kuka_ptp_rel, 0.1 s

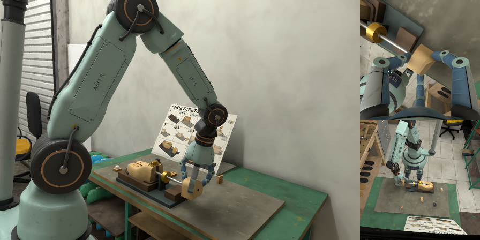R joints 20 13 120 20 46 54, 367 -80 99, 0 22 -98, 1 -98 -22, 52, tips 0 -29 146, 31 19 146, -31 19 146. Torso joints 283. Base. Camera -269 -555 465, 75 64 -20, 66 -75 5

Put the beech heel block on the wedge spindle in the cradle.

PTP_REL {A1 -1.02, A2 -0.34, A3 0.50, A4 0.09, A5 -0.42, A6 0.88}
GRIP(36.3)
